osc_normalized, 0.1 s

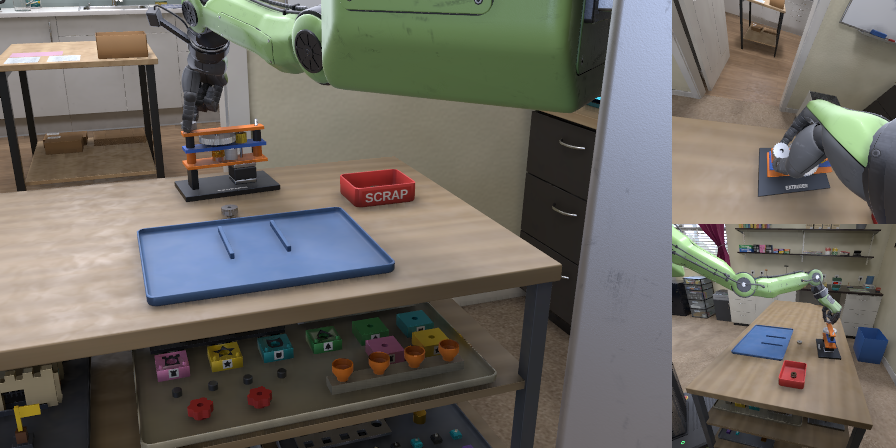R 713 -400 988, 17 23 -96, 52 -85 -11, 11, tips 15 28 124, 15 65 126, 7 44 63, -10 42 56. Base. Camera -135 445 1245, 51 -78 -36, -84 -54 -1

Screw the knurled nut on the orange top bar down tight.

[-0.003, 0.000, -0.001, 0.050, -0.146, -0.129, 1.00, 0.002, 0.003, -0.006, 0.000, 0.000, 0.000, 0.000, 0.000, 0.000, 0.000, -0.001, 0.007, 0.000, 0.000, 0.000]
